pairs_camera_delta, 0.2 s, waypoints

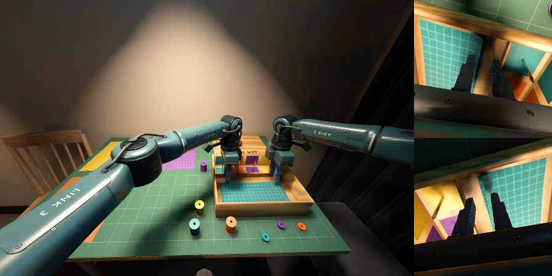R 269 146 552, 1 92 39, 2 39 -92, 25. L 81 148 548, 0 92 38, -2 -38 92, 25. Base. Head -1 31. Camera 1258, 0 -86 -52

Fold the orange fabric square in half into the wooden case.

R: position x=+0 y=-17 z=-15 rotation rx=+3.5 ry=+0.0 rz=+0.0 grip=+5 | L: position x=-1 y=-16 z=-14 rotation rx=+3.5 ry=+0.0 rz=+0.0 grip=+5 | base forward=+0 left=+0 turn_left=+0.0
